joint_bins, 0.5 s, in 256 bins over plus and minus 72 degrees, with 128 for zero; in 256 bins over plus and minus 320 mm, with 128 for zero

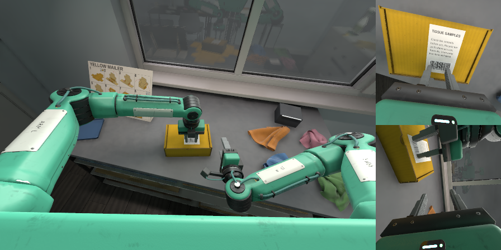R joints 63 39 -116 140 -26 -105 13, 443 -139 165, 95 2 -31, 31 1 95, 60. L joints 79 18 -98 99 78 -80 84, 519 -9 102, 0 -1 -100, 2 -100 1, 34. Torso joints 711. Base. Head 1 50. Camera 132 0 677, 64 1 -77, 2 -100 0

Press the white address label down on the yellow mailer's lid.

128 128 128 128 128 128 128 138 127 128 127 128 127 129 128 80 128 128 128 128 128 128
